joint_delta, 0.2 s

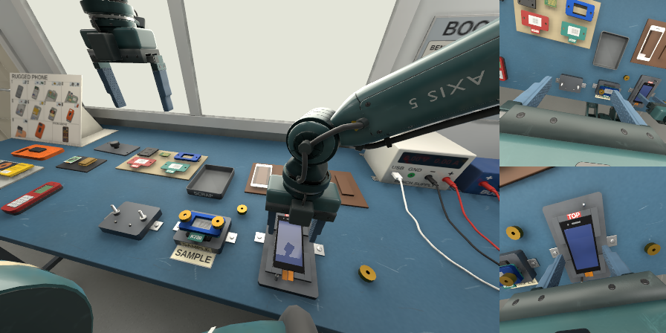R joints 146 6 -129 115 -38 52 69, 333 -15 48, 0 1 -100, 2 -100 -1, 70. L joints -20 137 39 85 133 -101 24, 419 328 258, 0 0 -100, 0 -100 0, 110. Torso joints 252. Base. Head 13 35. Camera 115 21 348, 80 19 -57, 23 -97 0

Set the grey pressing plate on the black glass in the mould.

R529529533471531575479500
